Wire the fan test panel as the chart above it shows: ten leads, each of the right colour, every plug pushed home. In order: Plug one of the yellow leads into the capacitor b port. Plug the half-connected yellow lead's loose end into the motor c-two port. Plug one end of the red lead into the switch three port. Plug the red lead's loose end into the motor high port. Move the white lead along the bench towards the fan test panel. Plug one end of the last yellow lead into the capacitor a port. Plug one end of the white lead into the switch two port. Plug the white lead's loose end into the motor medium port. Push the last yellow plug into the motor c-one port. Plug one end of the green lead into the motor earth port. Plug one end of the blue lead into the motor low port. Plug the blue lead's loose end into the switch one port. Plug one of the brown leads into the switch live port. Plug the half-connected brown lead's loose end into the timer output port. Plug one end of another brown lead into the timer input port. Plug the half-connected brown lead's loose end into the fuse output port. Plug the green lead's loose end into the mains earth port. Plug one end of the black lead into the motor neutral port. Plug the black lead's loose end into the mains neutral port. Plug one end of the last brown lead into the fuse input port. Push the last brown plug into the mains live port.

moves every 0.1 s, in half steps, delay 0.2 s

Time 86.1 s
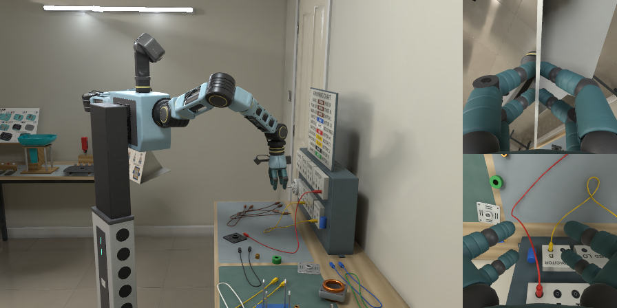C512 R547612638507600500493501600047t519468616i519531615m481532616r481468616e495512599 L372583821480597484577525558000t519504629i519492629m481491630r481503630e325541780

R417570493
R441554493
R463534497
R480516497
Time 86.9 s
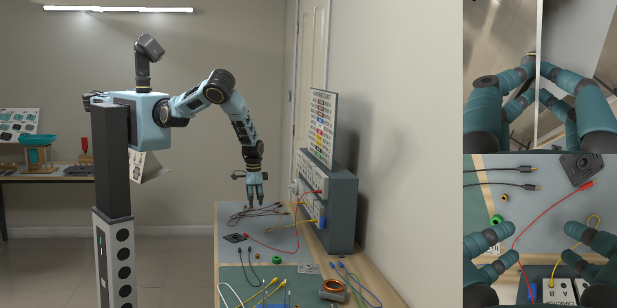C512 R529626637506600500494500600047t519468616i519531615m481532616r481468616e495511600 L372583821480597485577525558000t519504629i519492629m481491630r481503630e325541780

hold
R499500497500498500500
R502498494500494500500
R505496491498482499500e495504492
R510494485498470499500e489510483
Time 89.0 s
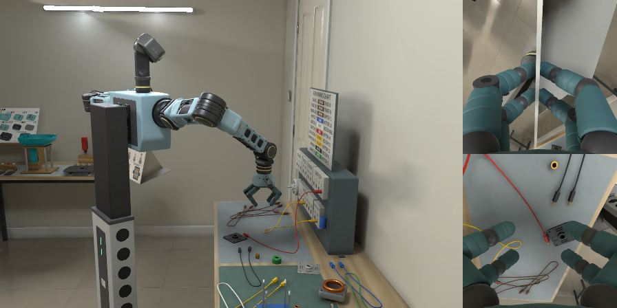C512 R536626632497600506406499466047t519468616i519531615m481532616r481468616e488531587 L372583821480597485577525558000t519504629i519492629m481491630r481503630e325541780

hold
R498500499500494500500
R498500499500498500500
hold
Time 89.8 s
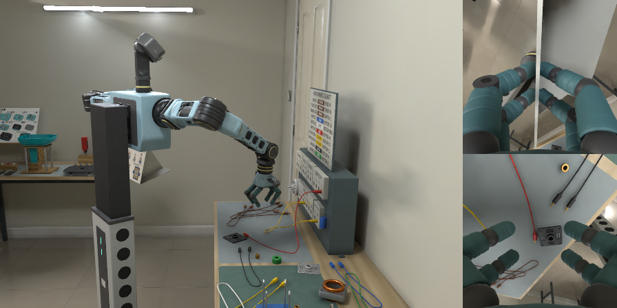C512 R536626634496600507414500449046t519469615i519531615m481531615r481469615e488533587 L372583821480597485577525558000t519504629i519492629m481491630r481503630e325541780

R475554557t500503497i500497497m500497497r500503497
R465574577r500502497
R458588589i500499497m500499497r500501497
R456600597t500502498i500498498m500498498r500502498
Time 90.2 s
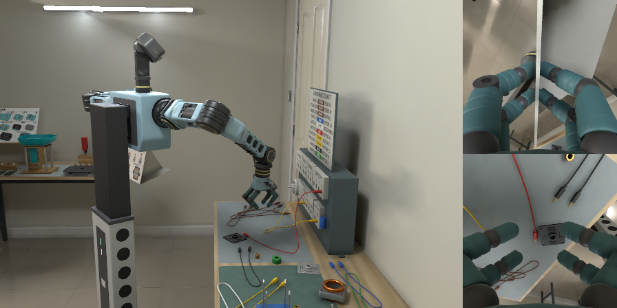C512 R533634641496600506414500449037t519473611i519527612m481527612r481473612e493538590 L372583821480597485577525558000t519504629i519492629m481491630r481503630e325541780

R456608595t500502498i500497498m500497498r500503498
R464610579t500501499i500498499m500498499r500502499
R473608556t500504498i500494497m500494497r500506497
R484592530t500502499i500498499m500499499r500501499
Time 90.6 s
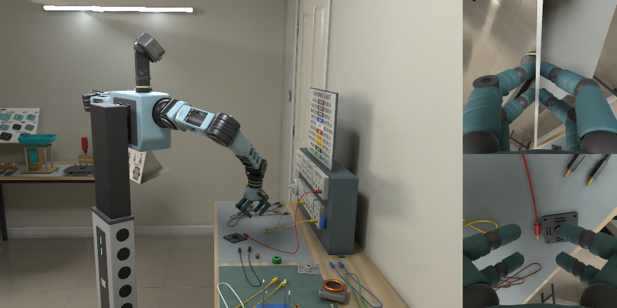C512 R527650656495600506414499449033t519475609i519524609m481525610r481475610e501551598 L372583821480597485577525558000t519504629i519492629m481491630r481503630e325541780

R491572512t500501500i500501500
R496544500t500499501i500502501
hold
R499508497
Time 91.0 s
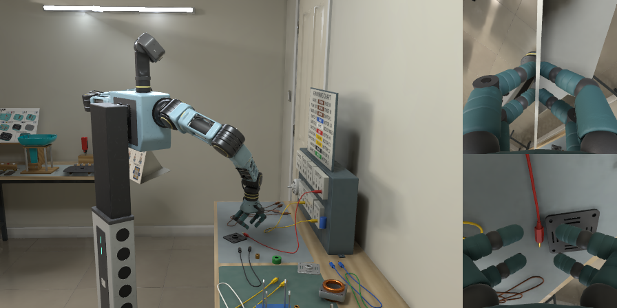C512 R525663660495600507414499449030t519477609i519523609m481523609r481477609e503559603 L372583821480597485577525558000t519504629i519492629m481491630r481503630e325541780

hold
hold
hold
hold
Rt500506500i500494500m500494500r500506500
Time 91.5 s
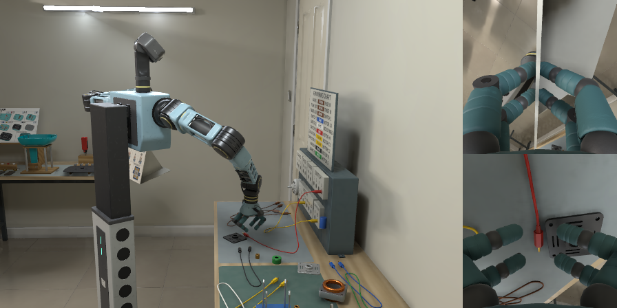C512 R525664660496600507414500449031t519477609i519524609m481523609r481477609e503560604 L372583821480597485577525558000t519504629i519492629m481491630r481503630e325541780

R501502498t500504500i500497500m500497500r500503500
R501512496501498498500t500503498i500495498m500496498r500505498
R501526496t500505500i500495500m500495500r500505500
R501538496502496501500
R501542496i500496501r500504501
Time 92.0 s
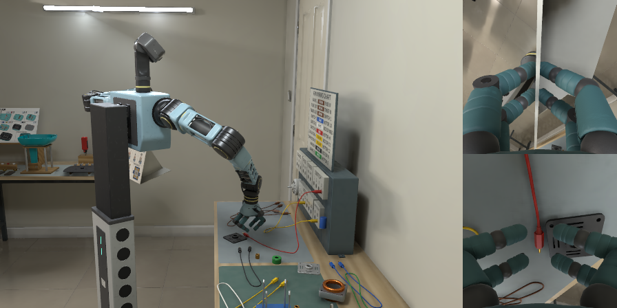C512 R525666660496600507415500448021t519482608i519518608m481519608r481482608e503561604 L372583821480597485577525558000t519504629i519492629m481491630r481503630e325541780

R501538496t500504501i500495501m500496501r500504501
R501530496t500501499i500498499m500498499r500502499
R506520500t500504498i500494497m500494497r500506497
R511510506t500502499i500498499m500498499r500502499
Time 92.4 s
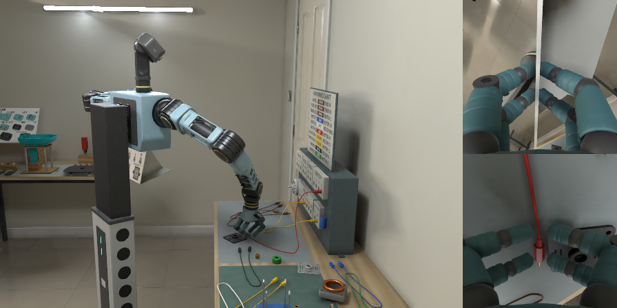C512 R525672660495600507415500447011t519487609i519514609m481514609r481486609e503564606 L372583821480597485577525558000t519504629i519492629m481491630r481503630e325541780

R516504508t500504499i500495498m500496498r500504498
R515500510t500500501i500499501m500500501r500500501
R512500507t500499501i500501502m500501502r500499502
hold
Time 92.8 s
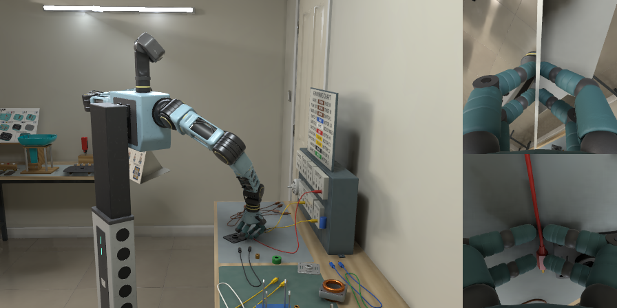C512 R527674661495600507415500447004t519490608i519510607m481511607r481490607e504566608 L372583821480597485577525558000t519504629i519492629m481491630r481503630e325541780

Ri500502501m500501502
hold
Lt500482489i500533474
hold
Rt500496500i500504500m500504501r500497500
R499500497499502497500m500505501
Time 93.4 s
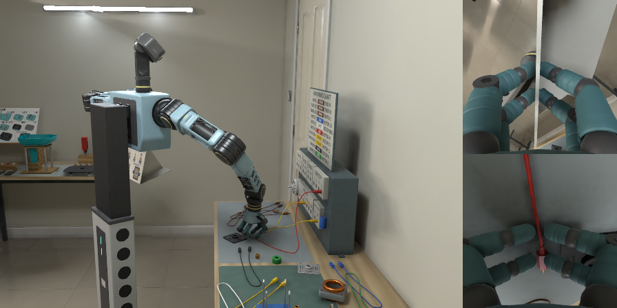C512 R528674662495600507415500447007t519488609i519512609m481512609r481488609e504566609 L372583821480597485577525558000t519504629i519492629m481491630r481503630e325541780

Rt500497500i500503500r500497500
R497504497m500501500
R499506497
R499506497m500499499
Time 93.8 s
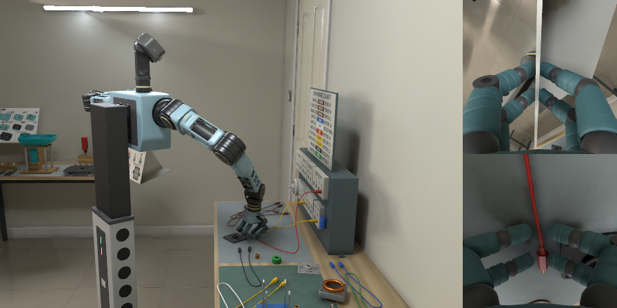C512 R528674662496600507415501448015t519485609i519515609m481516610r481485609e504566609 L372583821480597485577525558000t519504629i519492629m481491630r481503629e325541780

hold
R499502497
Rt500505500i500495500m500495500r500505500
hold
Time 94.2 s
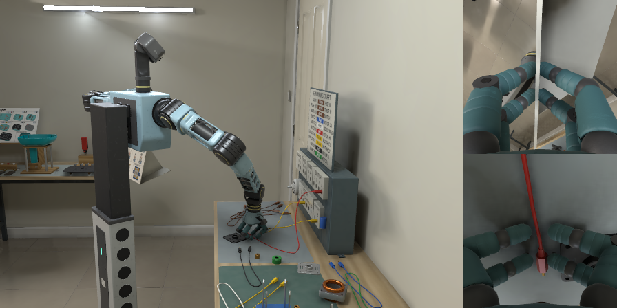C512 R528674662497600507415501448015t519485609i519515609m481516609r481485609e504567609 L372583821480597485577525558000t519504629i519492629m481491630r481503629e325541780

Rt500505500i500495500m500495500r500505500
Rt500505500i500495500r500505500
Rt500505500i500495500m500500499r500500499
Rt500505500i500495500r500499499
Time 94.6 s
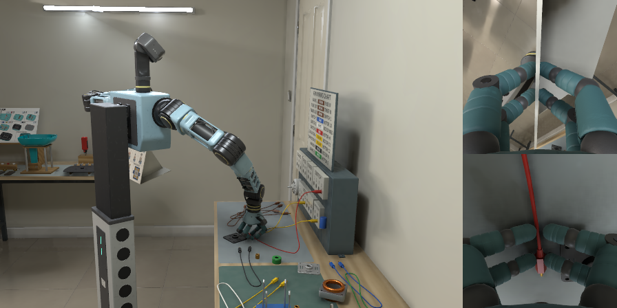C512 R528675662497600507415501448003t519490609i519510609m481512610r481489610e504567609 L372583821480597485577525558000t519504629i519492629m481491630r481503629e325541780

Rt500505500i500495500m500500499
Rt500505500i500495500
Rt500501498i500498498m500498499r500502499
Rt500504496i500494495m500494497r500506497
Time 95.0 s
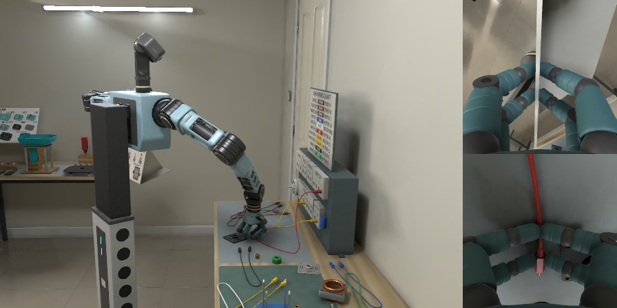C512 R528674662497600507415501448000t519494610i519508610m481512609r481488609e504567609 L372583821480597485577525558000t519504629i519492629m481491630r481503629e325541780

Ri500493495m500494497r500507497
Ri500495497m500496498r500504498
Rt500504498
hold
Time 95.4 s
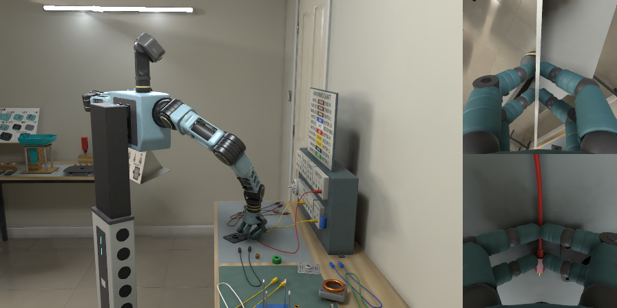C512 R528674662497600507415501448000t519494609i519507609m481510608r481490608e504567609 L372583821480597485577525558000t519504629i519492629m481491630r481503629e325541780

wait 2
R499490497
R499474497
R501444498500502500500
R499416497500506500500
R497390497499522502500
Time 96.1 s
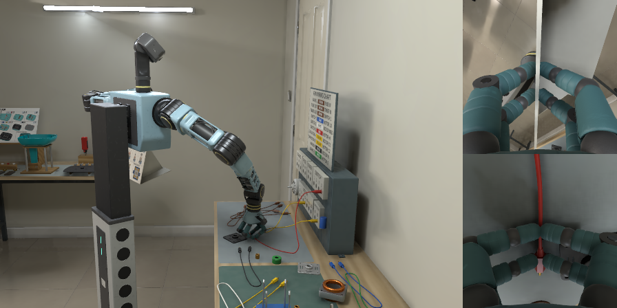C512 R528672662497600507415501448000t519494610i519507610m481510608r481490608e504565607 L372583821480597485577525558000t519504629i519492629m481491630r481503629e325541780

R493376495501542503500
R489382494503570503500
R483396494507592503500
R482412497508608501500
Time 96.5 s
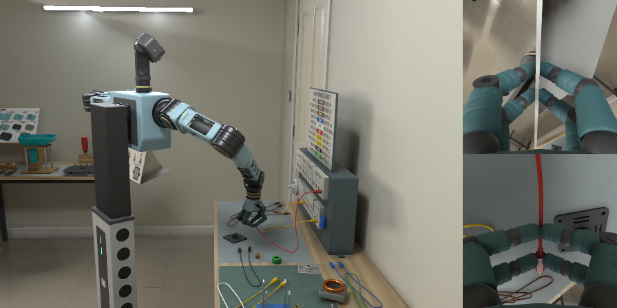C512 R528656661498600507408501460000t519494610i519507610m481510608r481490608e502554600 L372583821480597485577525558000t519504629i519492629m481491630r481503629e325541780

R479422499510616502500
R480430503508620501500
R479436505509624499500
R478440509508624496500
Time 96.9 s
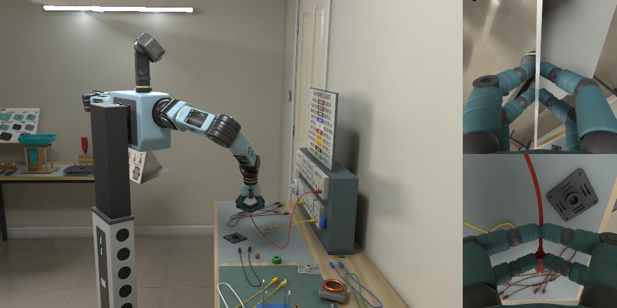C512 R525641661503599512401501517000t519494610i519507610m481510608r481490608e498545594 L372583821480597485577525558000t519504629i519492629m481491630r481503629e325541780

R473442509508622495500
R462446509507612494500
R452454508506598496500
R443468504503568497500
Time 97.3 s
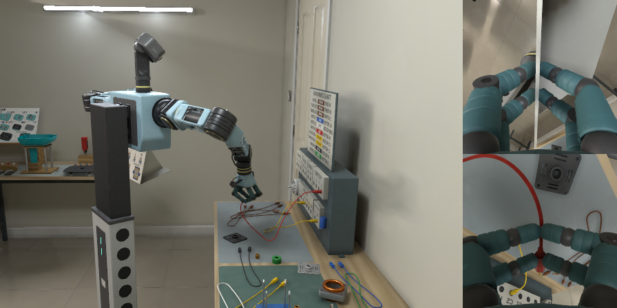C512 R522631663513599510433501575000t519494610i519507610m481510608r481490608e496541592 L372583821480597485577525558000t519504629i519492629m481491630r481503629e325541780

R444482501
R458492497
hold
hold
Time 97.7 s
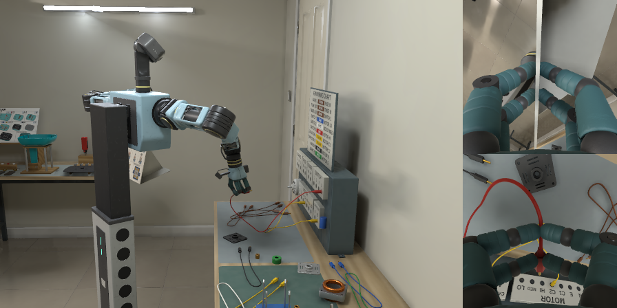C512 R514626664518598506464501593000t519494610i519507610m481510608r481490608e495540591 L372583821480597485577525558000t519504629i519492629m481491630r481503629e325541780

hold
Rt500504497i500494496r500504498
Ri500493495m500496497r500505497
R499500497t500505496m500495497
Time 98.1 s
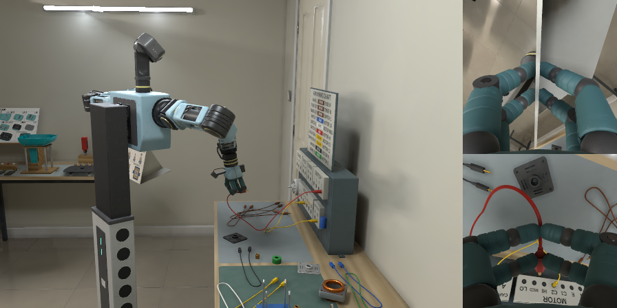C512 R512626664518598506465501594000t519494610i519507610m481510608r481490608e495540591 L372583821480597485577525558000t519504629i519492629m481491630r481503629e325541780

Ri500492494r500506496 B501499500
Rm500494496 B502498500
Rt500506495i500491493m500493495r500507495 B503498500
B504497500
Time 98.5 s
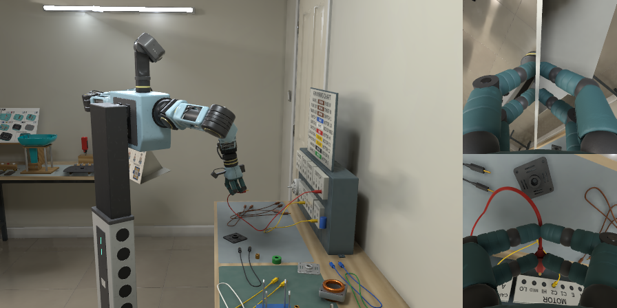C512 R512626664518598506465501594000t519494610i519507610m481510608r481490608e496540591 L372583821480597485577525558000t519504629i519492629m481491630r481503629e326541780

Ri500490493m500492495r500508494 B505496500
Rt500507495i500490492m500492494 B506494500
B507494501
B507494501
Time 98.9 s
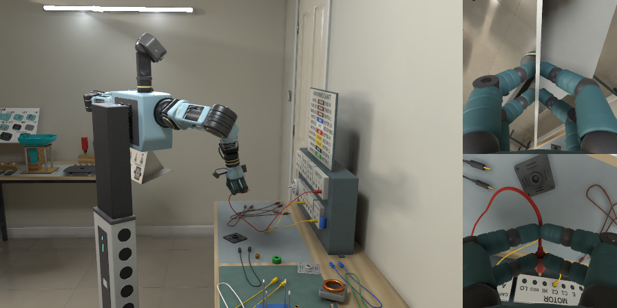C512 R514626663518598506465501594000t519494609i519507609m481510608r481490608e498540591 L374583821480597485577525558000t519504629i519492629m481491630r481503629e328541780

B508493500
B508493500
B508493500
B508493500
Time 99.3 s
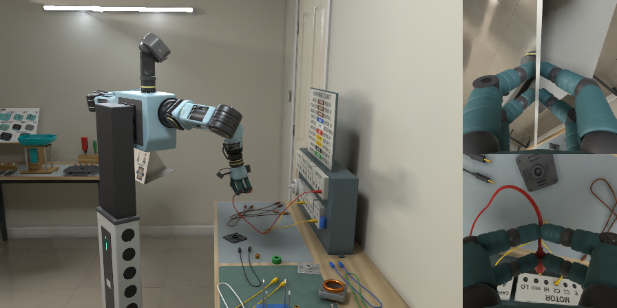C512 R519626663518598506465501594000t519494609i519507609m481510608r481490608e503540591 L378583821480597485577525559000t519504629i519492629m481491630r481503629e333541780

B508493500
R499500497 B507494501
B506495501
B505495500
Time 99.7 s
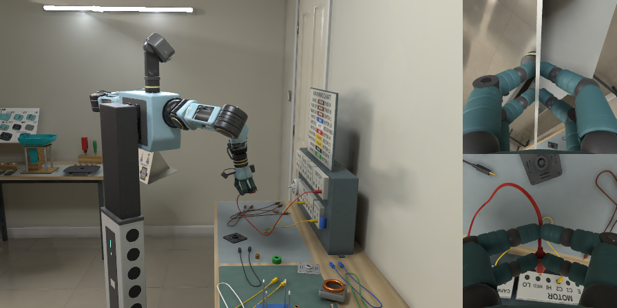C512 R523626663518598506465501594000t519494609i519507609m481510608r481490608e507540591 L383583820480597485577525559000t519504629i519492629m481491630r481503629e337541779

B504496500
B503497500
B502498500
hold
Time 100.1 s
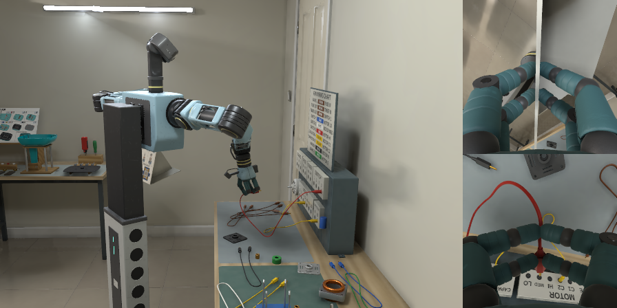C512 R526626663518598506465501594000t519494609i519507609m481510608r481490608e509540591 L385583820480597485577525559000t519504629i519492629m481491630r481503629e339541779

B501499500
B503498500
B505497500
B506495500
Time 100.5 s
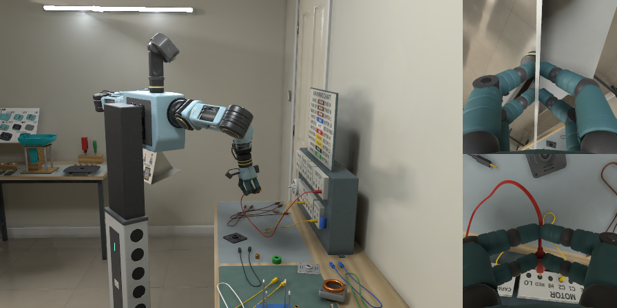C512 R526626663518598506465501594000t519494609i519507609m481510608r481490608e510540590 L386583820480597485577525559000t519504629i519492629m481491630r481503629e340541779

B506494500
B507494501
B507494501
B507494500
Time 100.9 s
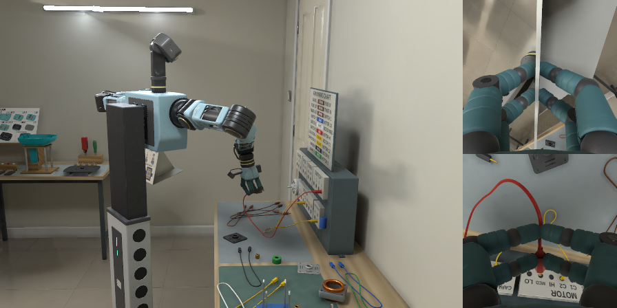C512 R530626663518598506465501594000t519494609i519507609m481510608r481490608e514540590 L390583820480597484577525559000t519504629i519492629m481491630r481503629e344541779

Lt500482490r500466473 B505495500
B503497500
hold
hold
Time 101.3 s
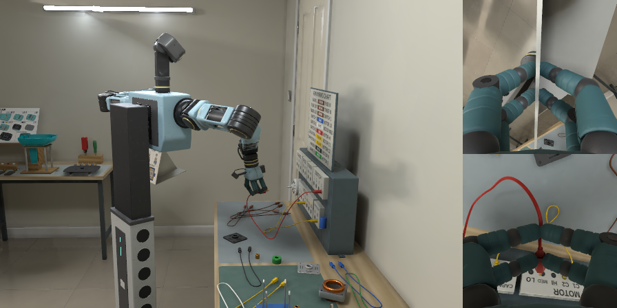C512 R534627663518598506465501594000t519494609i519507609m481510608r481490608e517540590 L393583820480597484577525559000t519504629i519492629m481491630r481503629e346541778

hold
hold
hold
hold
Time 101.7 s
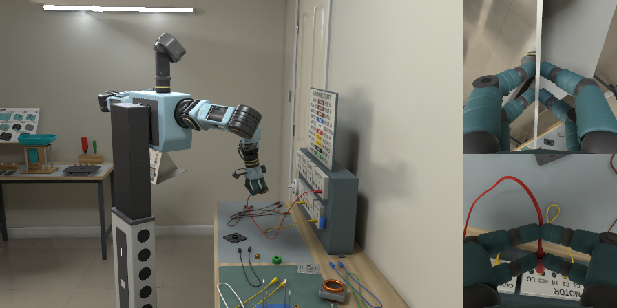C512 R533626662518598506465501594000t519494609i519507609m481510608r481490608e517540590 L393583819480597485577525559000t518504629i519492629m481491630r481503629e346541778

hold
hold
hold
R502504507500502500500
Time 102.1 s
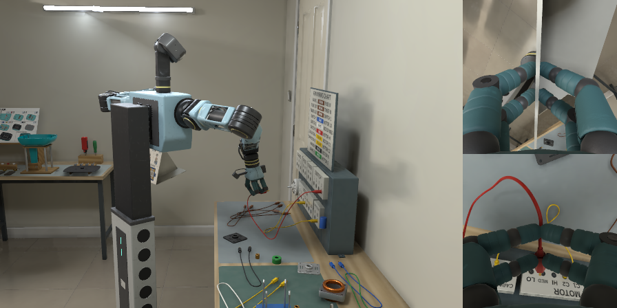C512 R533626663518598506465501594000t519494609i519507609m481510608r481490608e517540590 L393583820480597484577525559000t518504629i519492629m481491630r481503629e346541778

R508510520501506503500
R518520543500512506500
R526530567498520510500
R537544595498528512500
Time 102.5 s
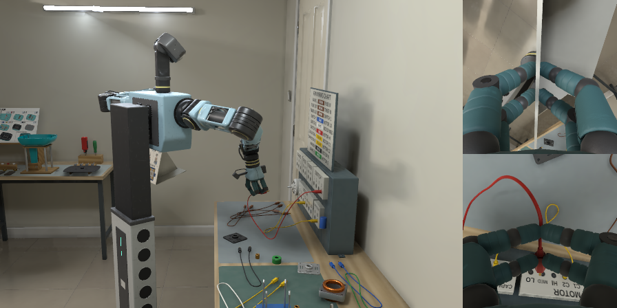C512 R534628665517598506467500594000t519494609i519507609m481510608r481490608e519543592 L393583819480597485577525559000t518504629i519492629m481491630r481503629e346541778

R547554614497532514500
R562562621497534514500
R576566618498532512500
R598568592498524510500
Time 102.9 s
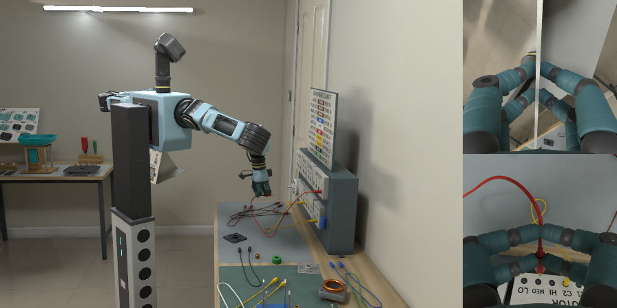C512 R542636682510599502483500598000t519494609i519507609m481510608r481491608e528561607 L393583820480597485577525559000t518504629i519492629m481491630r481503629e346541778

R617568563500516504500
R628560535
R628548518503504499500
R609530506
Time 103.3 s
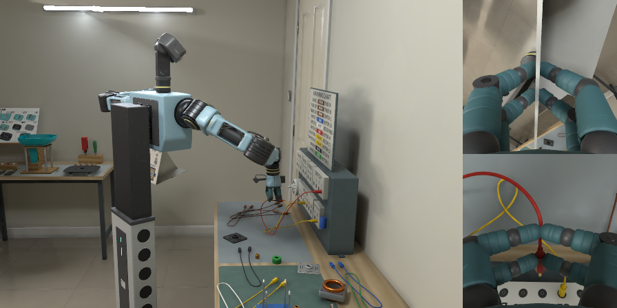C512 R559647694504600499494501600000t519494609i519507609m481510608r481491608e532571625 L393583820480597485577525559000t518504629i519492629m481491630r481503629e346541778

R585516502
R554506499
hold
hold
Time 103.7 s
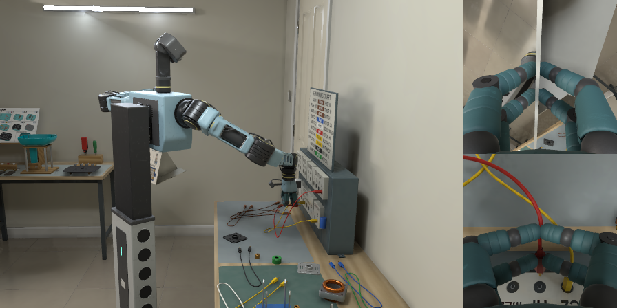C512 R573651696504600500494500600000t519494609i519507609m481510608r481491608e533573633 L393583820480597485577525559000t518504629i519492629m481491630r481503629e346541778

hold
hold
hold
hold
hold
